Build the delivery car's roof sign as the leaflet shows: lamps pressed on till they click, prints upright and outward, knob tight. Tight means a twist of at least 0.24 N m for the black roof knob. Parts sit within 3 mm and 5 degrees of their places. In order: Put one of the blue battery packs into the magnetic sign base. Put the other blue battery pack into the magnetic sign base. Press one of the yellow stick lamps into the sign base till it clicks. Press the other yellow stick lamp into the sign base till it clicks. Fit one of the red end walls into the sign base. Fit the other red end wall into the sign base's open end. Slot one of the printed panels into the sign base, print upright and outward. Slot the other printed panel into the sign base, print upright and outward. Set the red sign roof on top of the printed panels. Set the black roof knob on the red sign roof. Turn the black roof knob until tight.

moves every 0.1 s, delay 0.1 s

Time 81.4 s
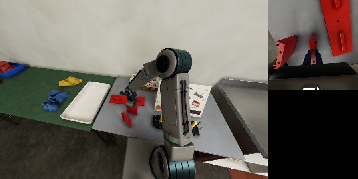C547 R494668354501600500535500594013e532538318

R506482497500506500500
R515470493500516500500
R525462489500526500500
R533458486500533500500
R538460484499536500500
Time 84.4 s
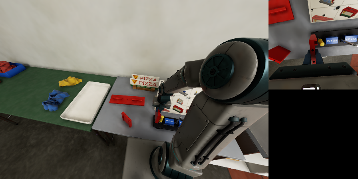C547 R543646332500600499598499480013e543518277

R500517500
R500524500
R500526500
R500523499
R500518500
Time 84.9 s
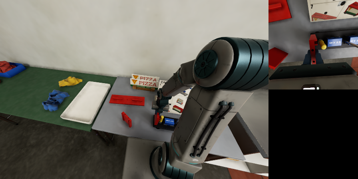C547 R543657332500600499598499480013e545521287

R500512500
R500507499
R500503499
hold
hold
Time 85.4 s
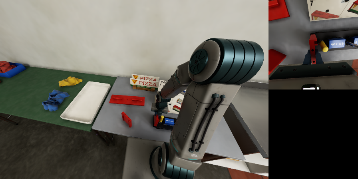C547 R543661332500600499598499480013e546524293

R501500500500500500515
hold
R500500500
hold
R500499500
R500490500
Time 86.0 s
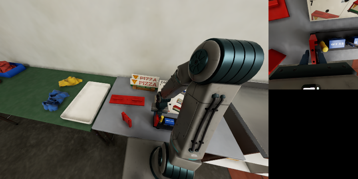C547 R544661332500600499598499480028e546524293

R499479500500499500500
R496471500500495500500
R490471500500489500511
R474483499500483500500
R458496498500480500500
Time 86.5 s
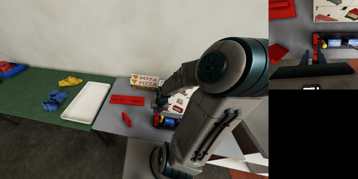C547 R540650332501600500600499491039e544519282

R445504498500477500500
R438507498500474501500e491505518
R435508498500473501500
R435508498500473501500
R435508497500474501500
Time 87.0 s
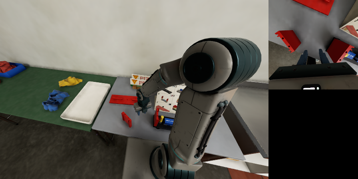C547 R509652331501600500593500536039e538521287

R440507497500475501500
R455505498500481500500
R470503499500487500500
R485502499
hold
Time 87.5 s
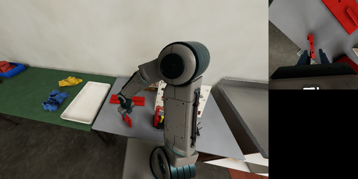C547 R484655330501600500575500567039e528526298

R500500500500500501500
hold
hold
R500508501
R499517502
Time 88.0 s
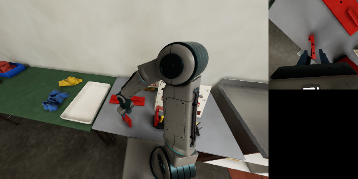C547 R484655330500600500574500567039e527526299

R499524501
R500525500
R500520499
R500513500
R500507500
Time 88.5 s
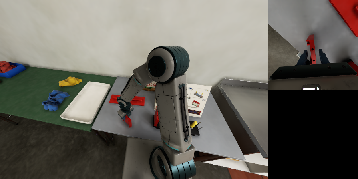C547 R484667330500600500574500567039e521532307

hold
hold
R501499500500500499460
hold
hold
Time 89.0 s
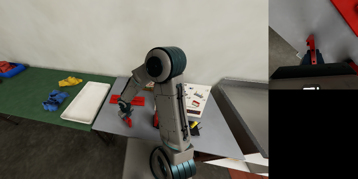C547 R484668330501600500574500567013e521533307

hold
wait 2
R504491500
R510481500500502500500
R523470498500505501500
R536462496500508500500
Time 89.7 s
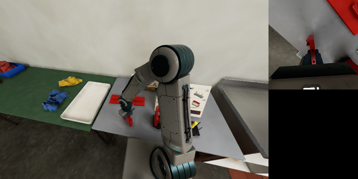C547 R487663330501600500576500565013e524530304

R543457495500509500500
R545455495500509500500
R545455495500510499500
R545456495499510499500
R547459495499510500500
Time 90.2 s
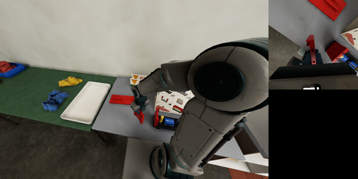C547 R510639328500600500586500551013e536518276

R551462495500510500500
R555467495500510499500
R557472495500510499500
R560480495500511500500
R563486494500511500500
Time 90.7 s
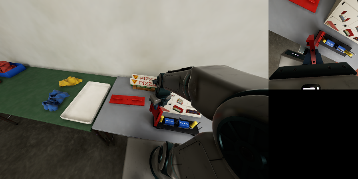C547 R538621324500600500594500534013e532517250

R564492494499510499500
R565496495499510499500
R565499495500510499500
R566499494500510499500
R565500493500510499500
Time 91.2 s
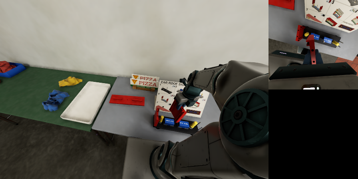C547 R575618320500600500599500514013e537516255

R565501494500510499500
R565504494500510499500
R565508494499510499500
R561517495499511499500
R556526495500511500500
